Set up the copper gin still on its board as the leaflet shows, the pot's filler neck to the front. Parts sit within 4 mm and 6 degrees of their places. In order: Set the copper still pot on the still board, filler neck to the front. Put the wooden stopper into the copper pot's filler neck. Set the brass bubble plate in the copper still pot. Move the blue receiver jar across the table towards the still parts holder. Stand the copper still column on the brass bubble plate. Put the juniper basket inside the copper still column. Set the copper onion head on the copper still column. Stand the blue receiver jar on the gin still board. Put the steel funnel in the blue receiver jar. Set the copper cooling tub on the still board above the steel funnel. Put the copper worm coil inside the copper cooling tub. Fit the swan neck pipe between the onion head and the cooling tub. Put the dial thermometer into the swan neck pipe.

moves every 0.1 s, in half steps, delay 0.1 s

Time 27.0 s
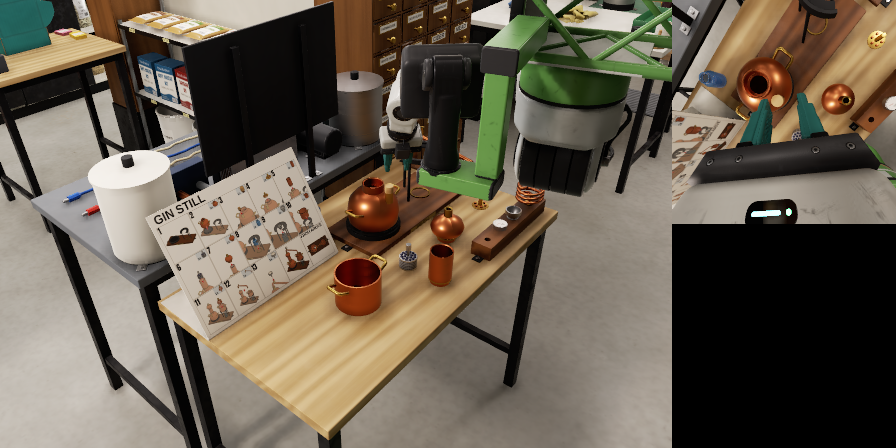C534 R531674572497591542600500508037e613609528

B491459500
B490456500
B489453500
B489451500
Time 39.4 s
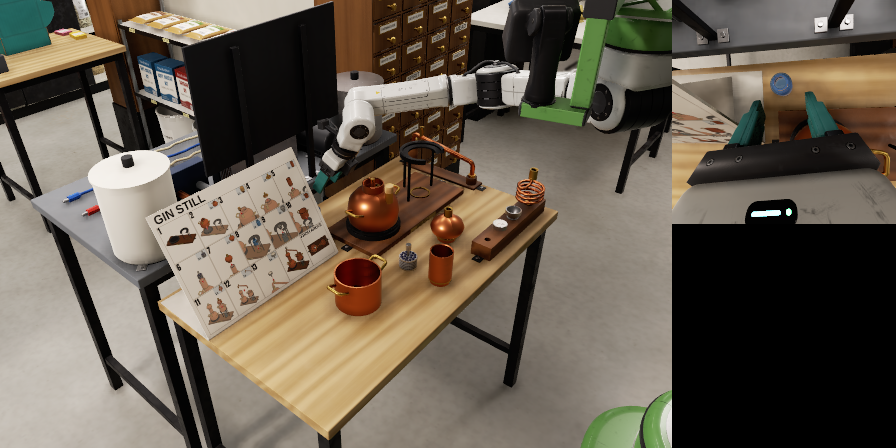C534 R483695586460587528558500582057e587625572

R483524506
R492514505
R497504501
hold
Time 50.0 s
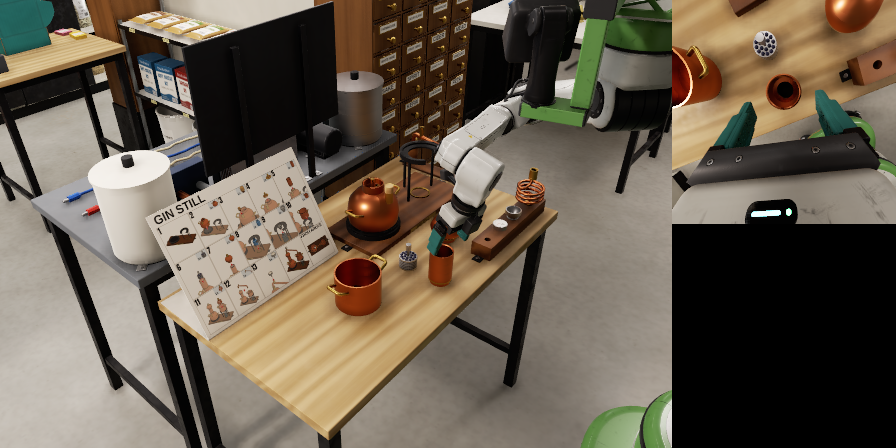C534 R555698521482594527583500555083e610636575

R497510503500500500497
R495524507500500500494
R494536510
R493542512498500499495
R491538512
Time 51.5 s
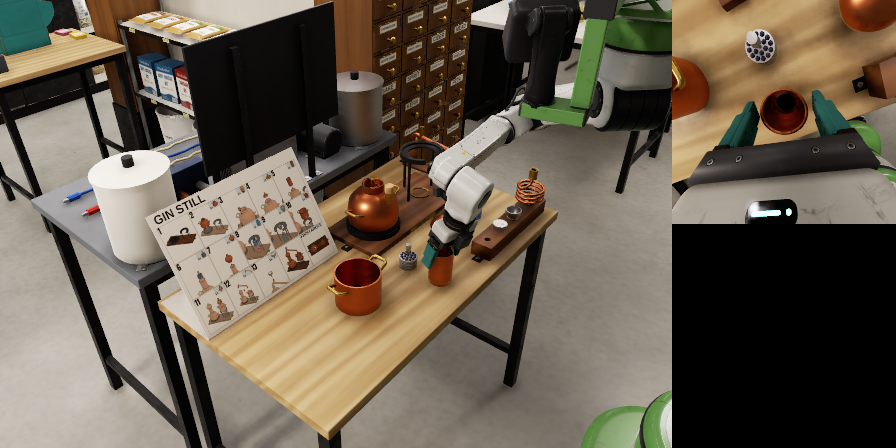C534 R553712524482595526583500556074e613639574

R501498498500500500460
R501498498500500500460
R500498500500500500490
R500498500502500501490
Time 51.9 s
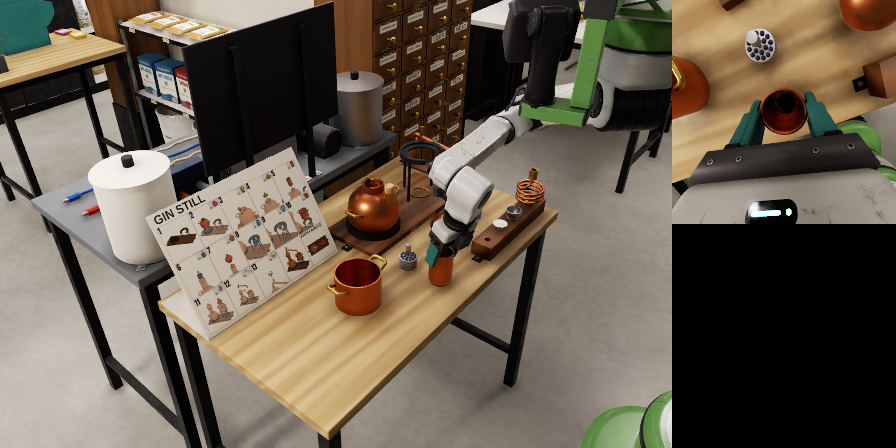C534 R553712524482595526583500556056e613639574

R500498500502500501490
hold
hold
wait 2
R499484504
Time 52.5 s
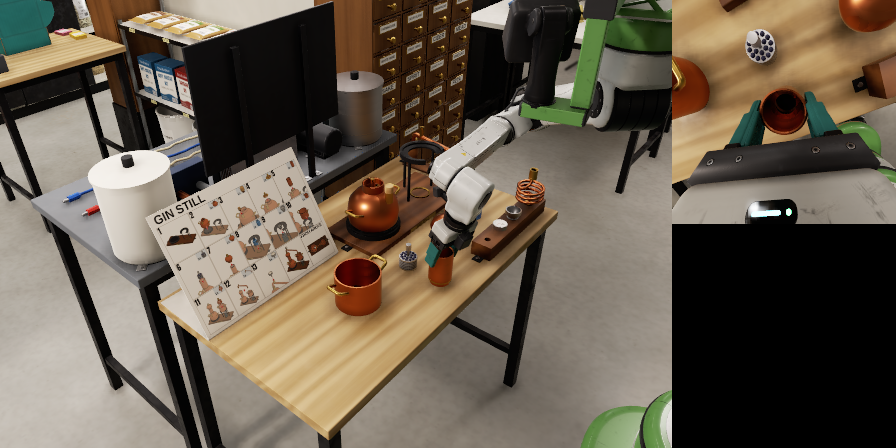C534 R553711524482595527583500556056e613639573

R495466509
R485444522500496500500
R476430536500494500500
R469418548500492500500
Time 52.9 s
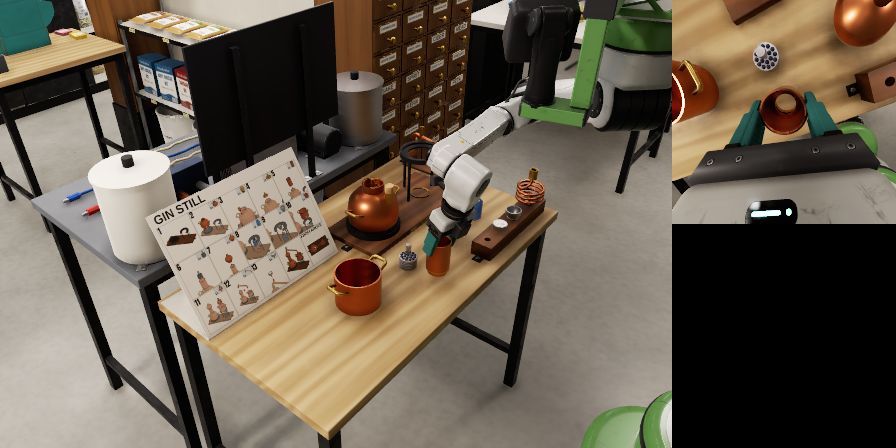C534 R551703528481595527582500557056e613635575

R465414553500490500500
R463414558500490500500
R462418560500490500500
R458422565499490502500
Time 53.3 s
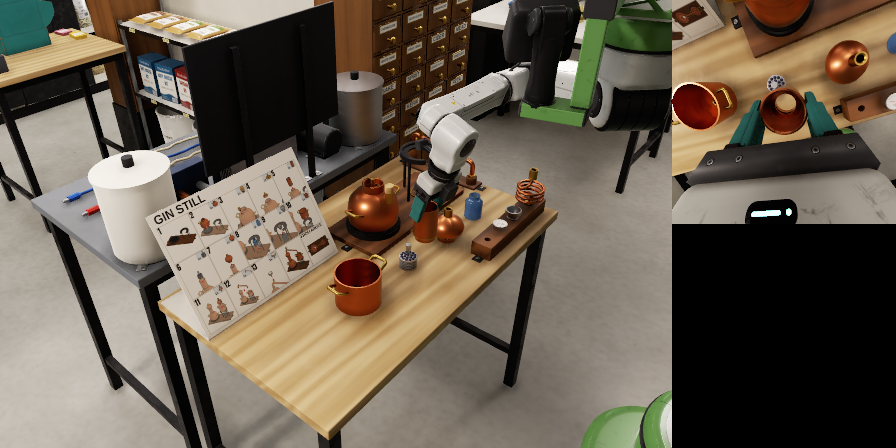C534 R543686539480595525578500562056e615621580

R455426568499488502500
R451432571500488500500
R450440575502490501500
R446450580502490501500
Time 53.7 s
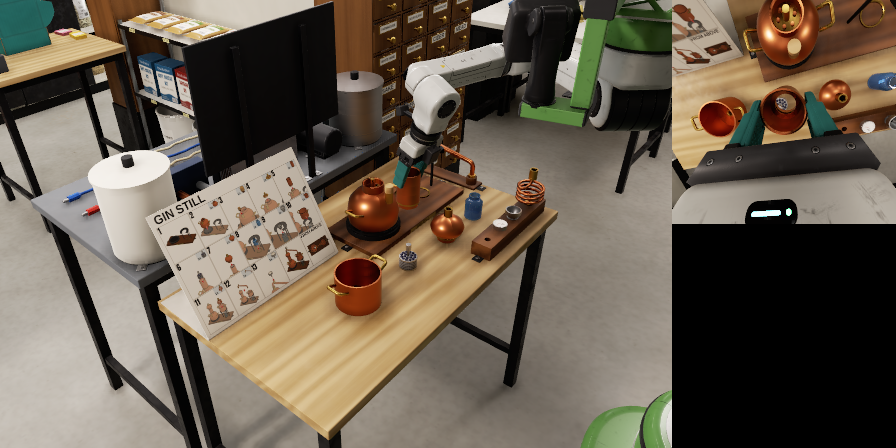C534 R534671553478595523573500569056e617609582

R444458584501490503500
R444476586500490500500
R446490584500490500500
R454502570502492501500
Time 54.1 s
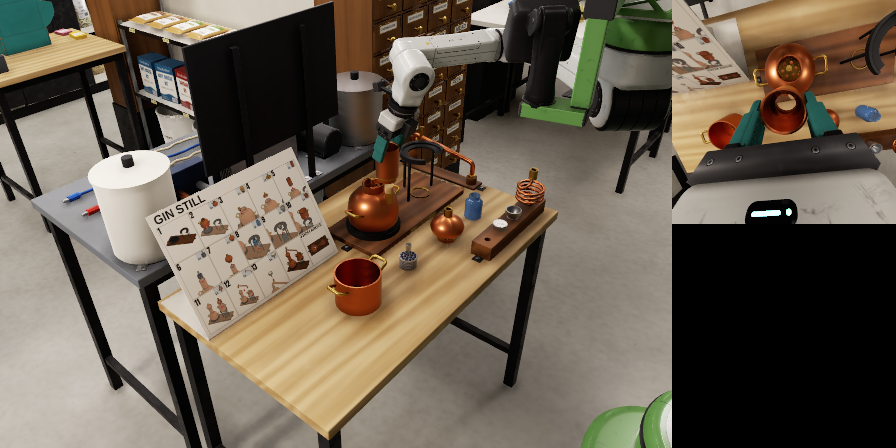C534 R522664571477595521568500574056e615604582

R467510552501496503500
R480518531
R489520517
R495512507
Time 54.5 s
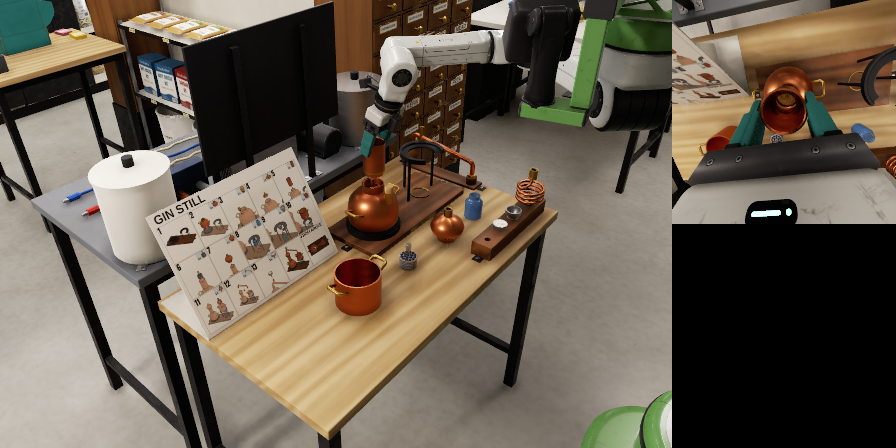C534 R516667581475595521565500576056e612606582

hold
hold
R501498498500498500500
hold
hold
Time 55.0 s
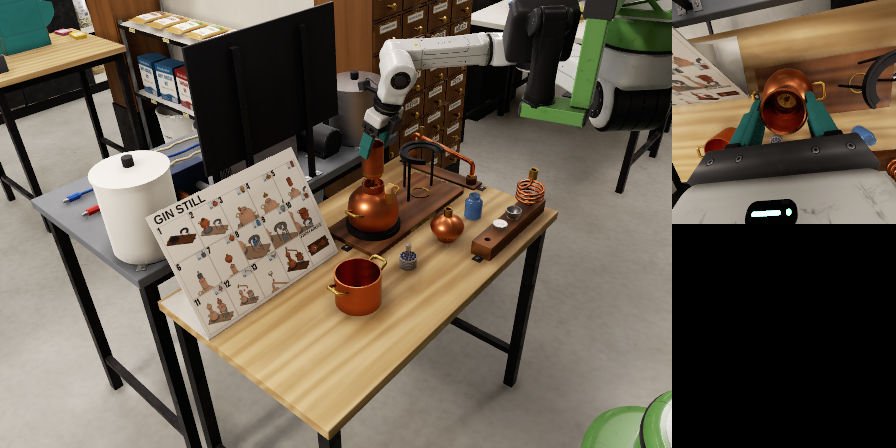C534 R515668581475595521565500576056e611607582

R502510501
R502520501
R500524500
R500518500501502498500
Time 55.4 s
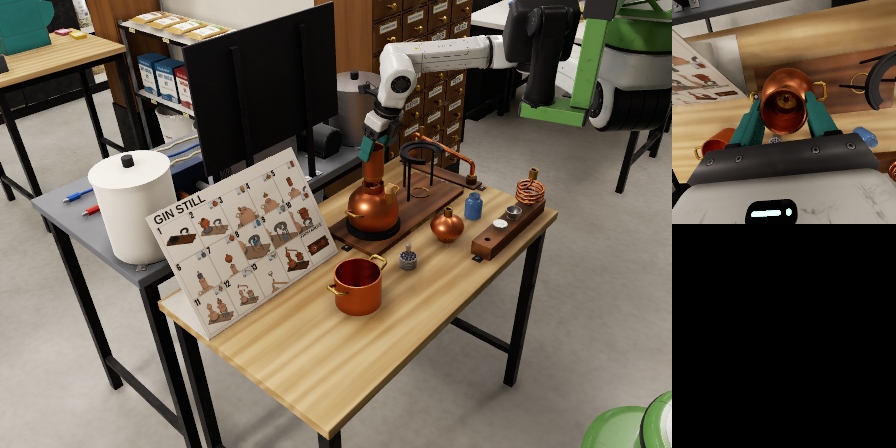C534 R515671581475595521565500576056e612608582

R501518498
R501518498500500500500
R500516500
R500514500
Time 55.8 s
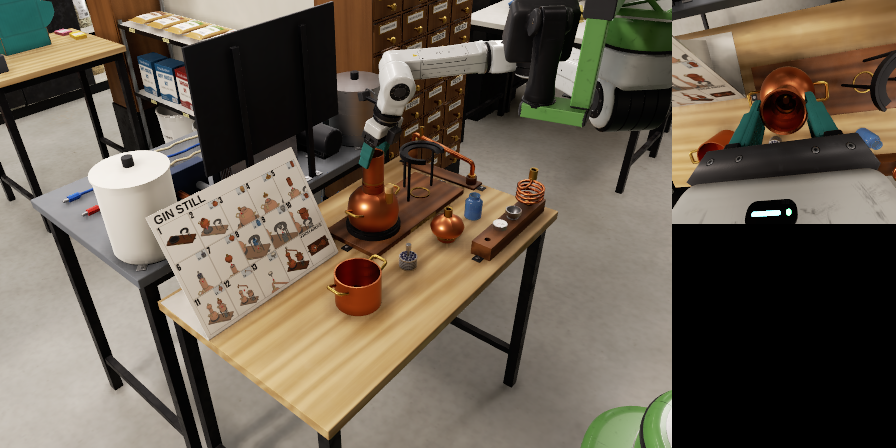C534 R515676581475595521565500576056e611611581

R500508500
hold
hold
R500502500500500500517
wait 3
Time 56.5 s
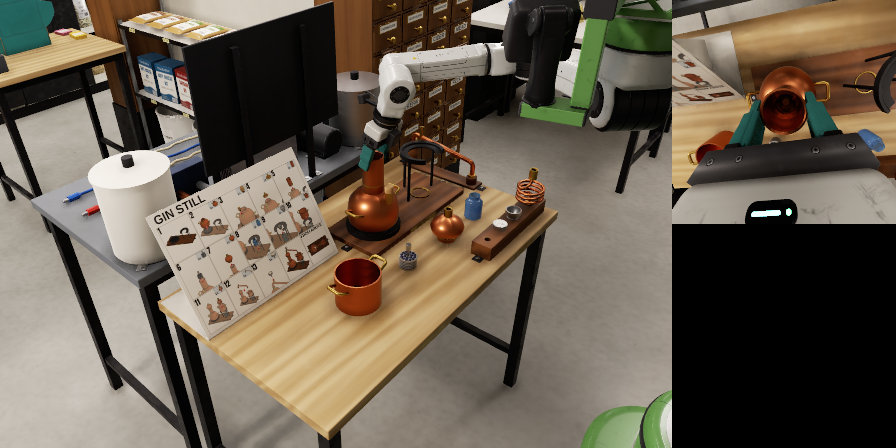C534 R515677581475595521565500576056e611611581

hold
hold
hold
hold
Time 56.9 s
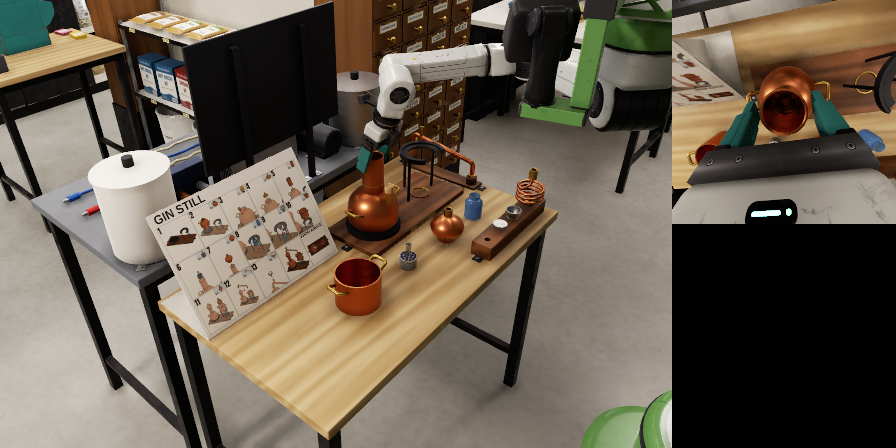C534 R515677581475595521565500576073e611612581

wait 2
R506484496
R509466493
R516448487
R521444474500500500494
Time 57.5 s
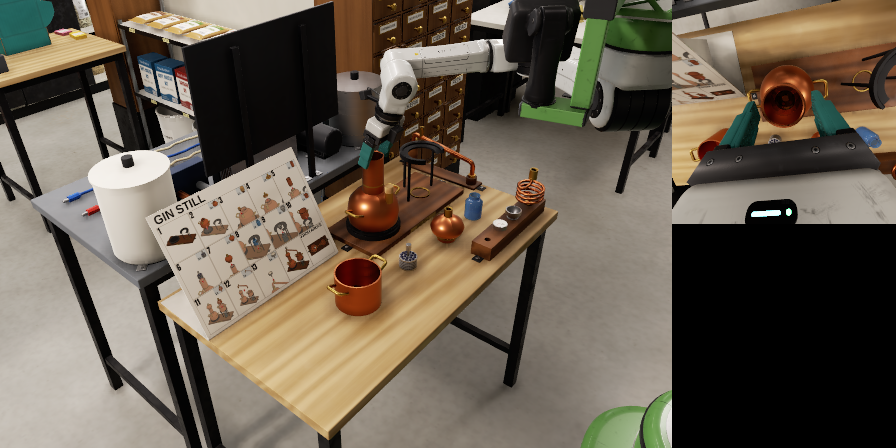C534 R517672580475595521565500576073e612610582

R532460450502498501500
R541482428501494503488
R547512417501490503500
R547534415503490503485
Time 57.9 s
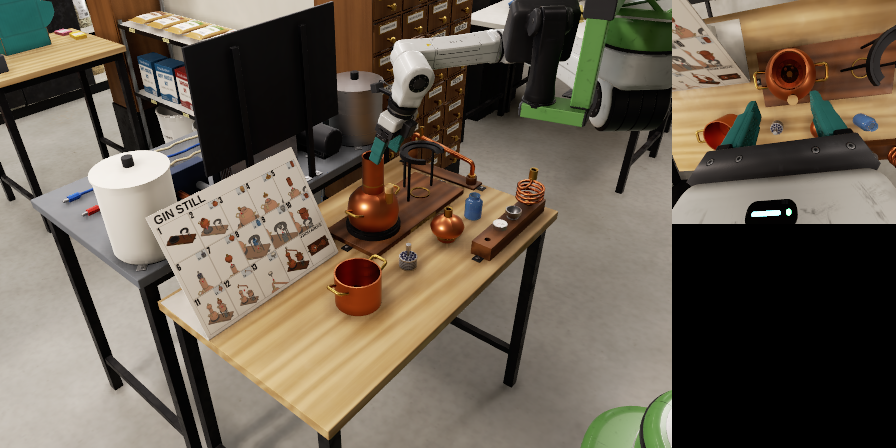C534 R524666569473594521563500578065e617605582

R545554417503490503500
R541562421503490503494
R538572429501490503500
R535576432501490503495
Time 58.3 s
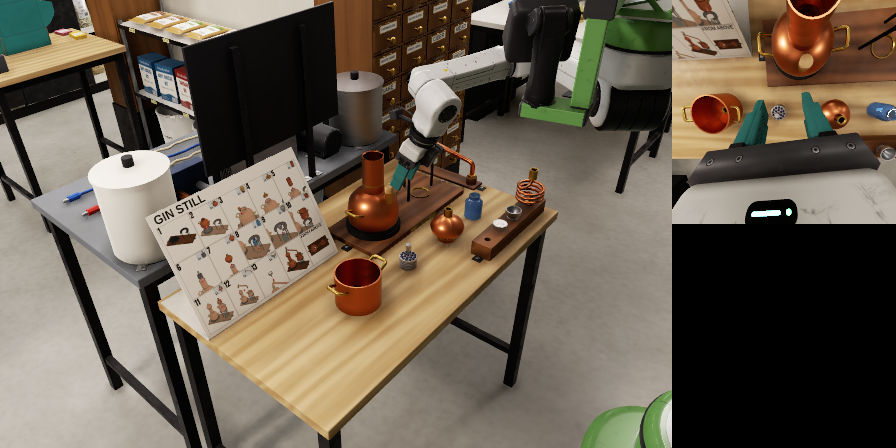C534 R533677552469593521557500582048e620610582

R532580439503490503500
R527578446503490503496
R520566458501492503500
R513552473
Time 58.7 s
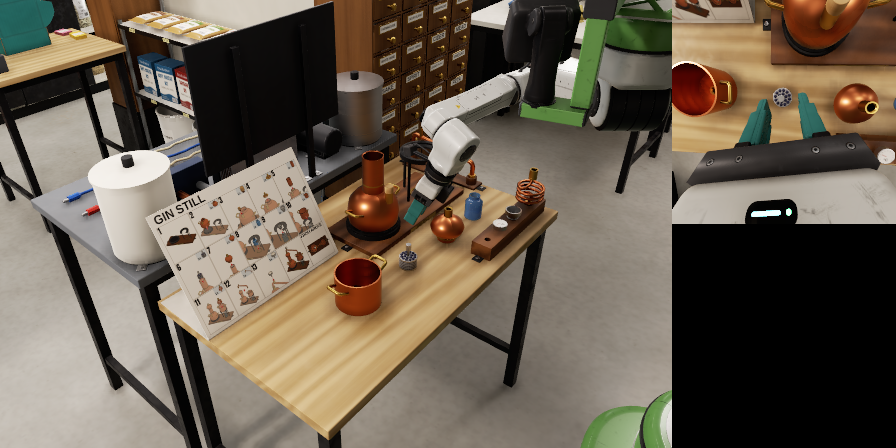C534 R539694540466592521551500586039e621622580

R506538485500498500500
R500530494
R498516499
hold
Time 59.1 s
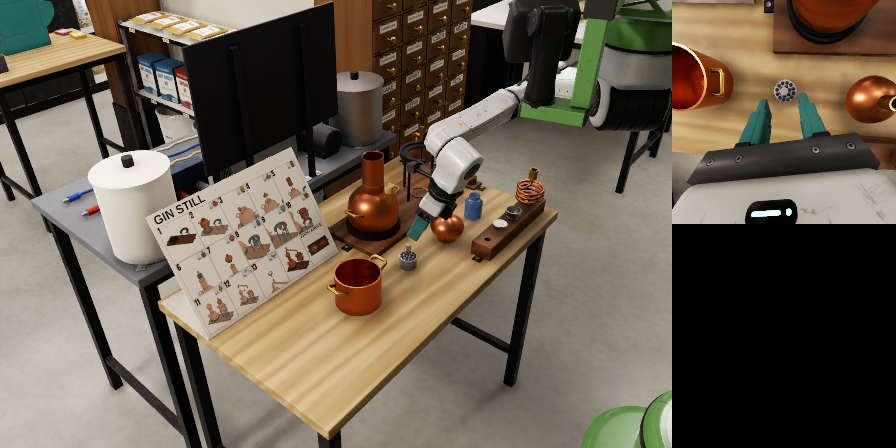C534 R540702537465592520550500587039e621628578

hold
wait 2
R495510502500500500497
R492524505500500500494
R486536508
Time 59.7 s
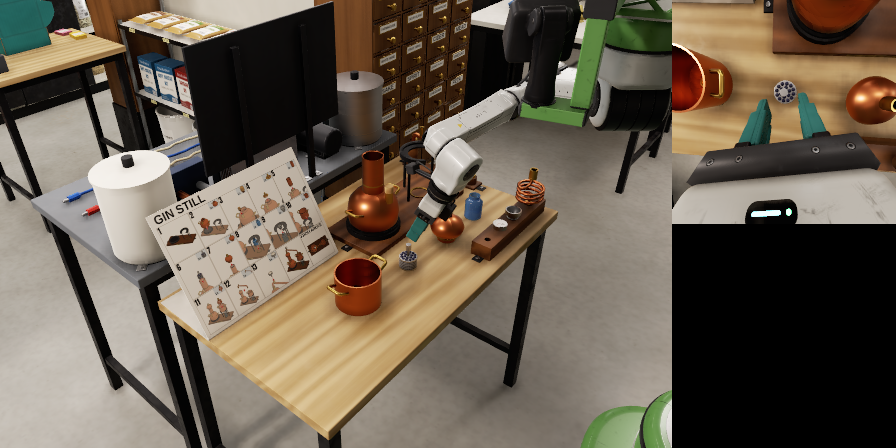C534 R539702537465592520550500587039e621629578

R486540509500500500492
R486538509
R486530508
R490524505
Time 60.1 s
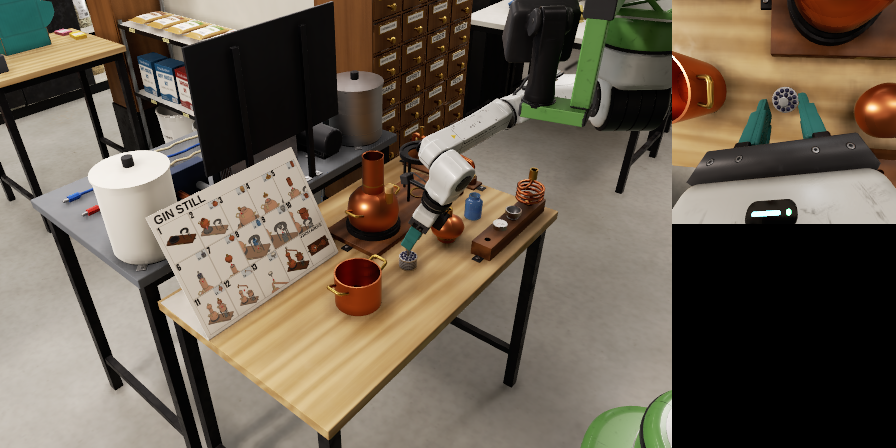C534 R536710539465592520550500587039e619633577

R492518503
R497510501
hold
R500500500
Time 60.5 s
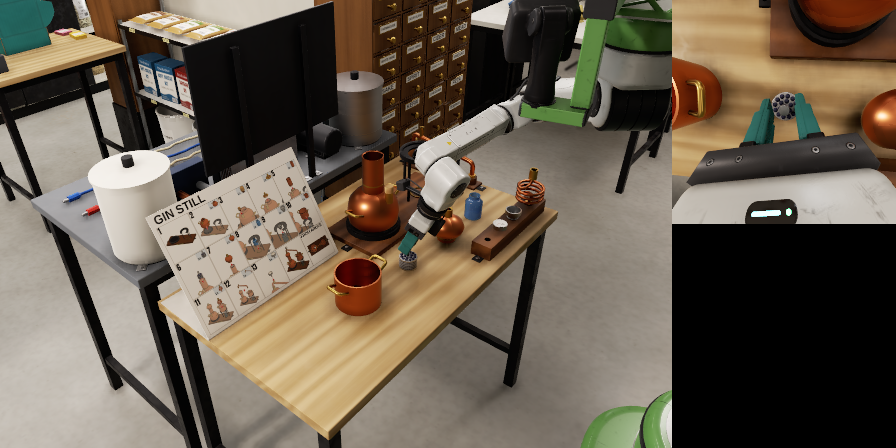C534 R534714540465592520550500587031e618635576

R500500500499500502468
hold
hold
hold
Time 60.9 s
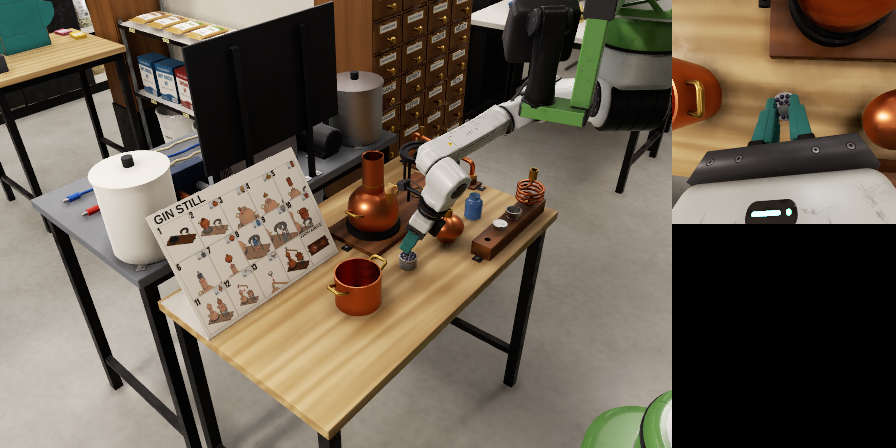C534 R535715540464591520550500587013e619635576

hold
hold
R499484502
R498466506
R495442513500502500500
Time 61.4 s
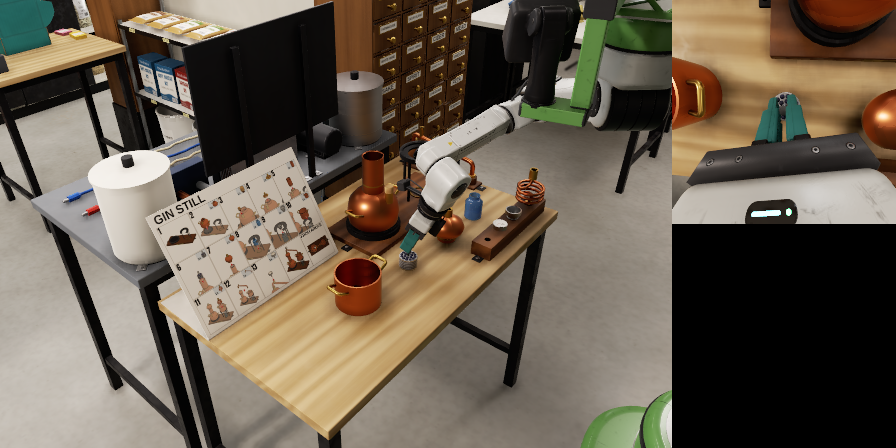C534 R534714540464591520550501587012e619635576

R490424520501504498500
R487408527500506500500
R486402531500506500500
R485400535502506501500
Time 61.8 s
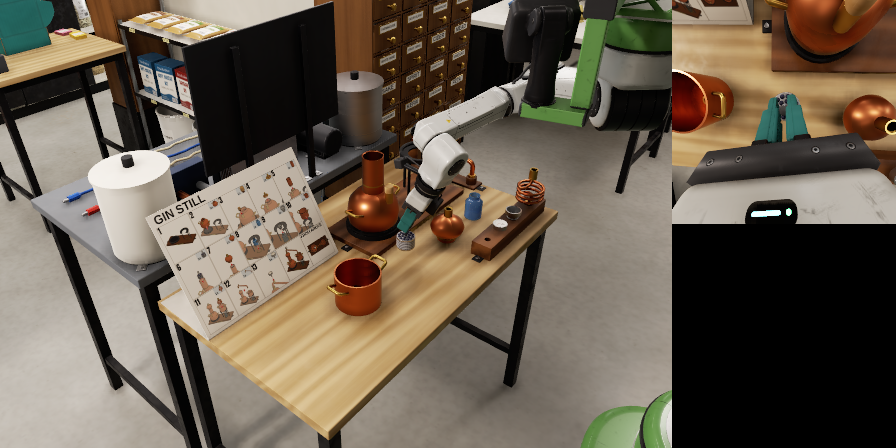C534 R533699544465591521552500585012e619626579

R482400536502506501500
R481402538500508500500
R480402542500508500500
R478406545500508500500
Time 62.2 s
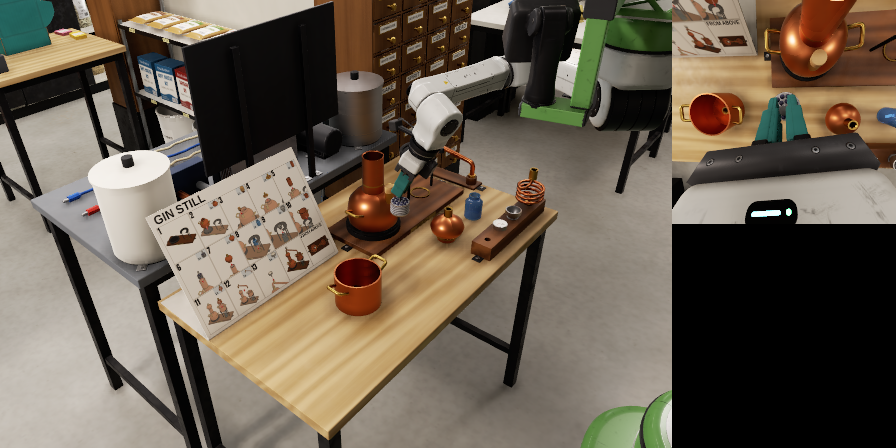C534 R529678552466591523556500583012e619614582

R477408549500508500500
R475414555500508500500
R472420562500508500500
R467436571500506500500
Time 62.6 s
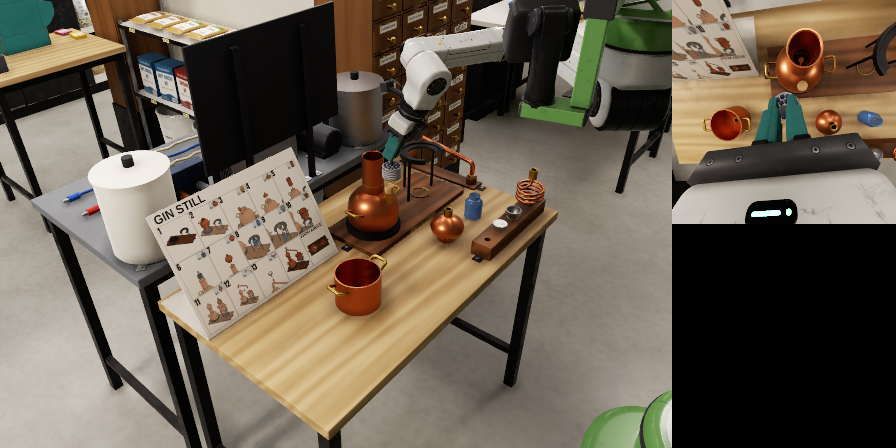C534 R524659562468591525561500579012e618602583

R464456576502506501500
R468484567502506501500
R476504553
R483518532
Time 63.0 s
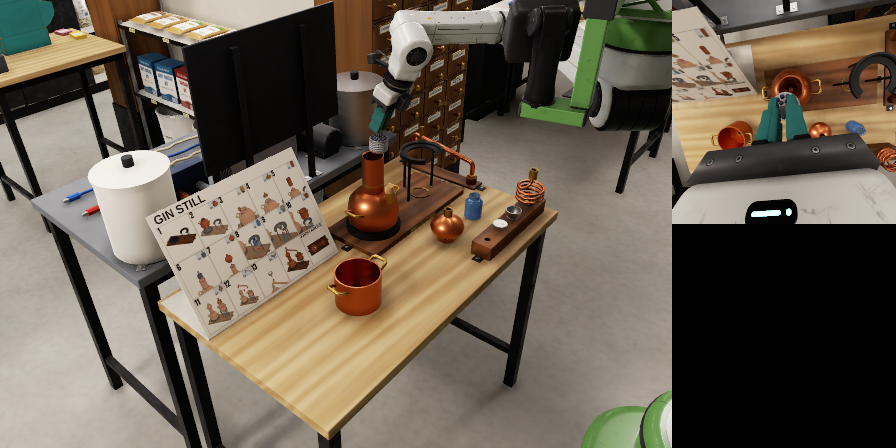C534 R518649576469591526564500576012e615597582

R493520519
R497512507
R499504502
hold
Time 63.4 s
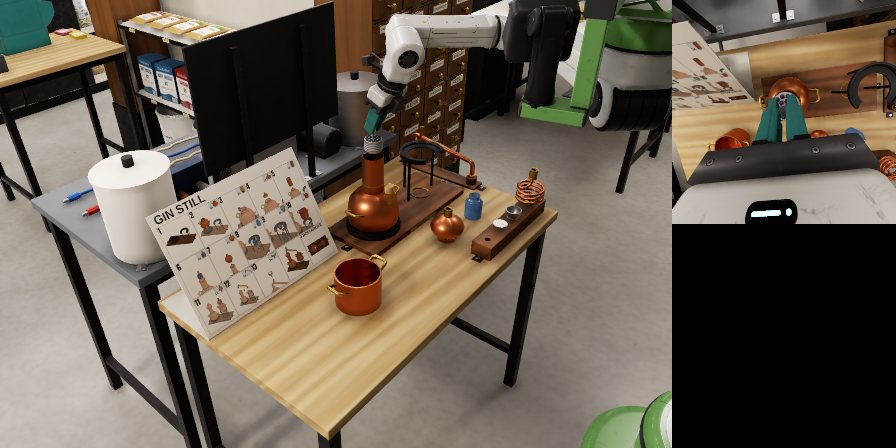C534 R515653581469591527565499576012e614599582

hold
hold
R500508500499502502500
R500516500
R500520500
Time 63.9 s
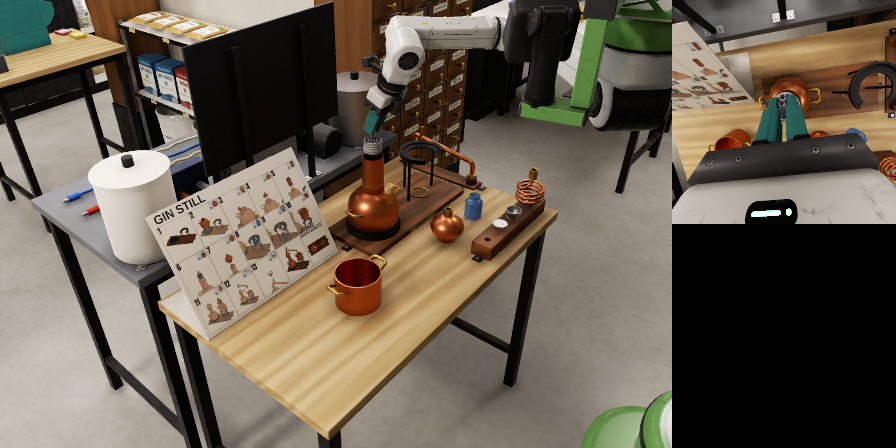C534 R515654581469591527565500576012e614600582

R500518500
R500520500
R500526500
R500532500
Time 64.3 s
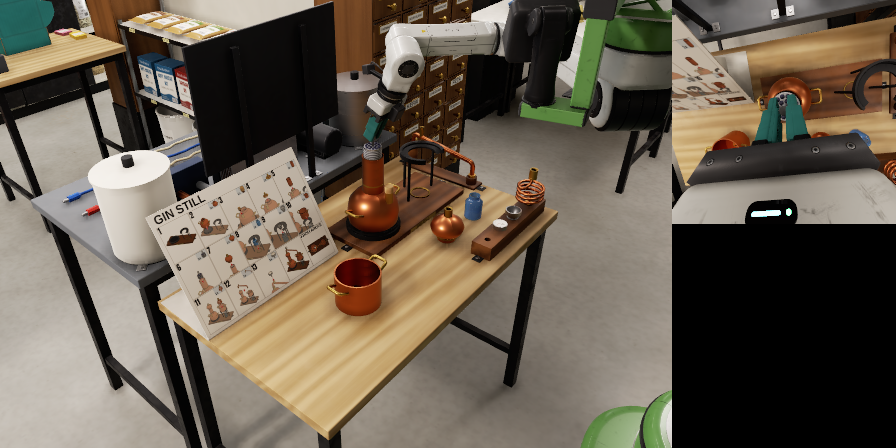C534 R515659581469591527565500576012e614602582

R500534500
R500534500
R501532498
R501526498
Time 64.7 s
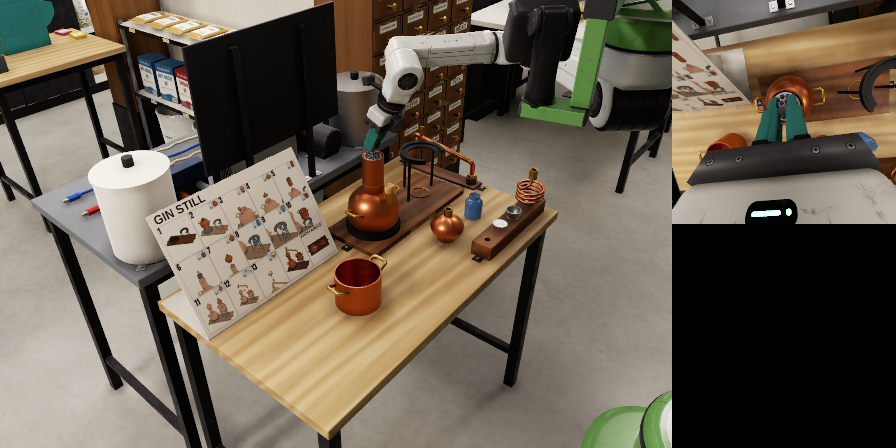C534 R515667581469591527565500576012e614607582

R500518500
R500508500
hold
hold
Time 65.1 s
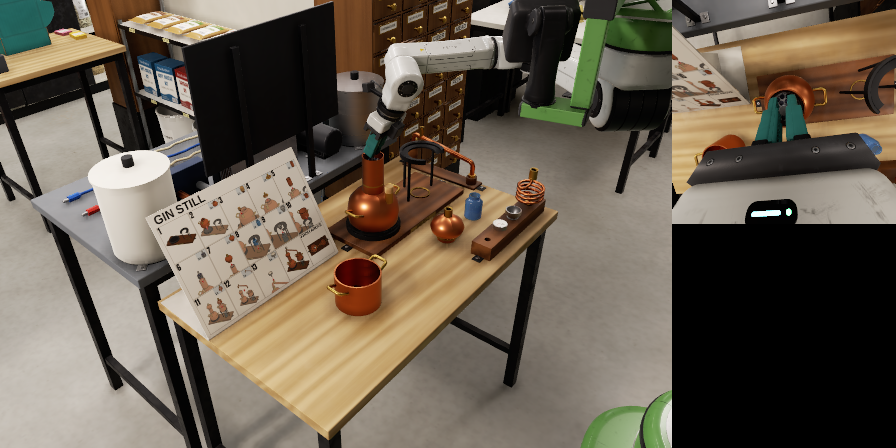C534 R515669581469591527565500576012e614609582

R502500501500500500514
hold
hold
hold
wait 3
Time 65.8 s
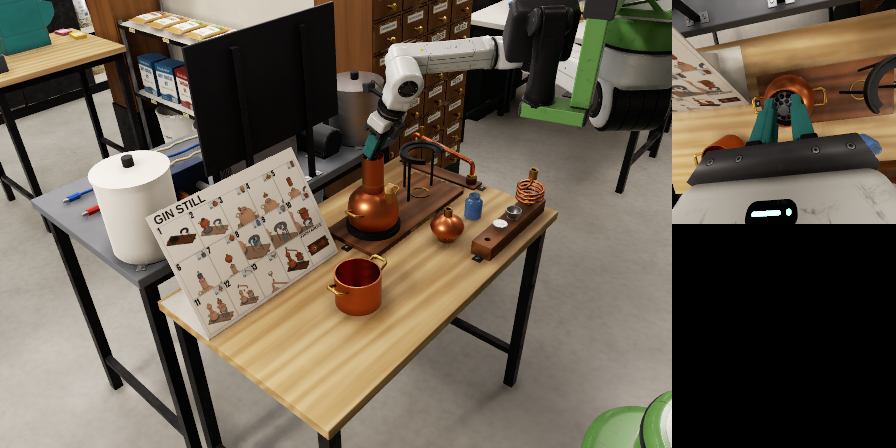C534 R515669581469591527565500576026e614609582

hold
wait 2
R504486495
R512470490
R525456484
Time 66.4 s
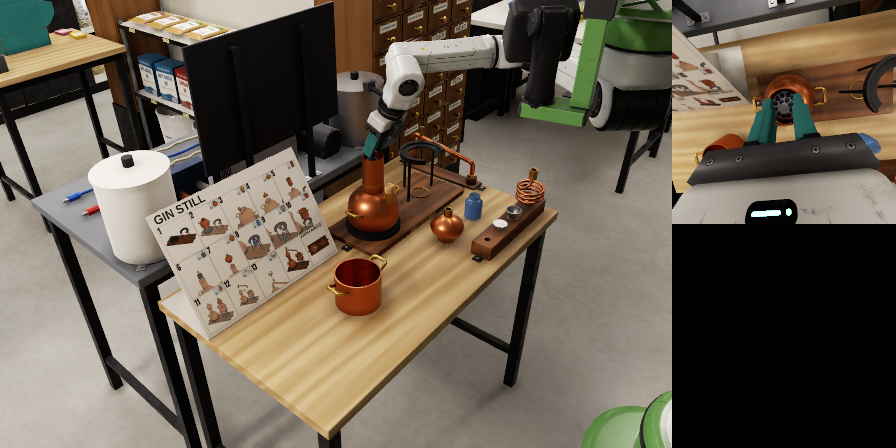C534 R516667581469591527565500576026e614608582

R543456478498502499504
R566472472498504499500
R589496470500508500509
R597520471501510498500
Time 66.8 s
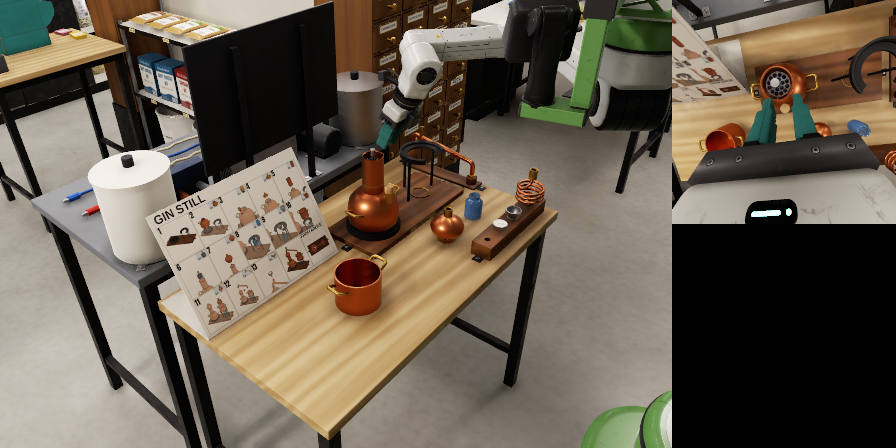C534 R526660576469591527567501574026e622604583

R595538470499512497512
R591552470498512499500
R587560473500512500516
R580568475500512500500
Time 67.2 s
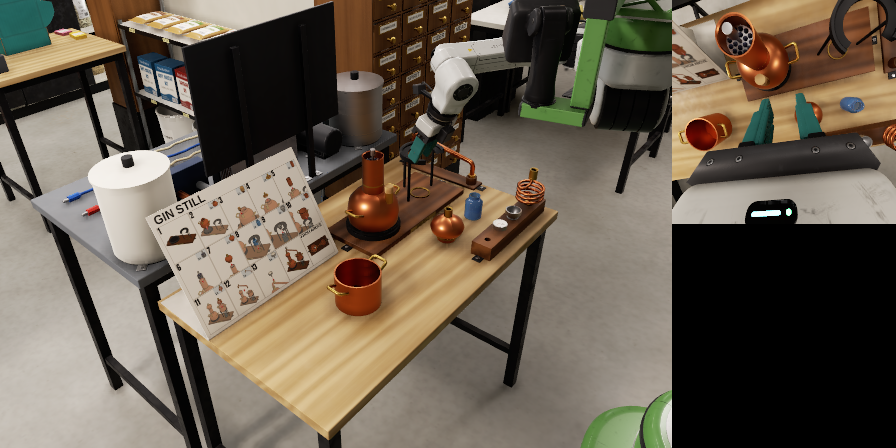C534 R546669570472591530573501568037e638607581

R576572475499512497504
R569576477499510497500
R561574481500510500500
R546564486500508500500
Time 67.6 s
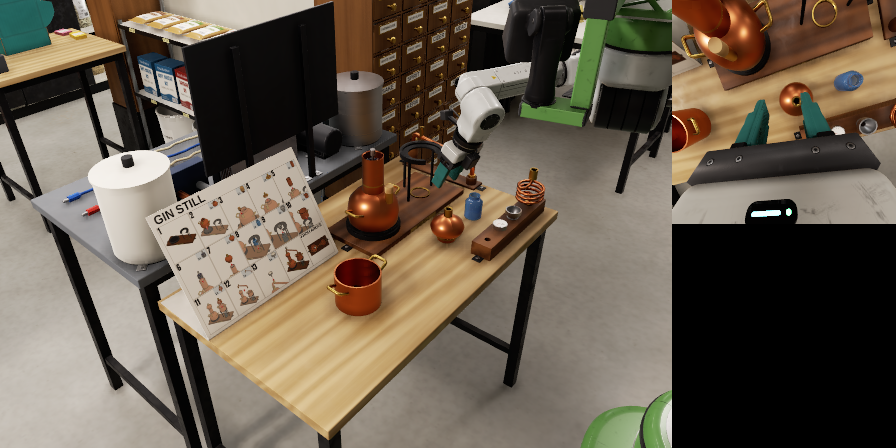C534 R561684565475591532578500562046e651615577

R531550491500506500500
R516536498
R508526501500500500503
R503516503
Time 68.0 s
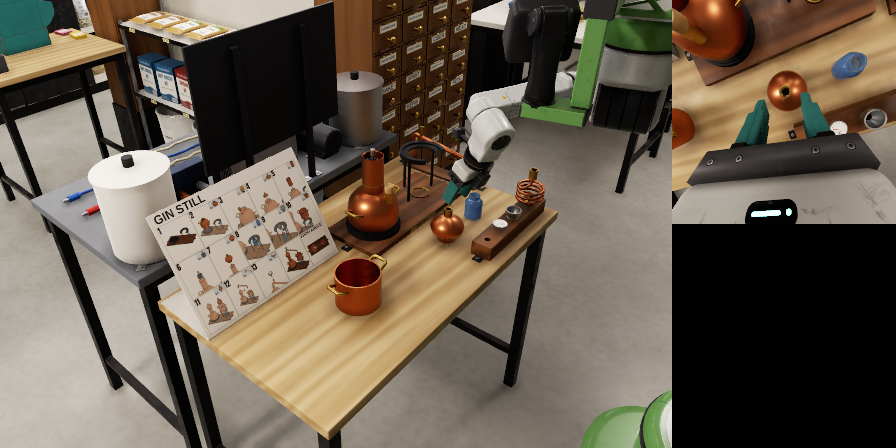C534 R567694564475591533580500560046e657622573

hold
R500500500
hold
hold
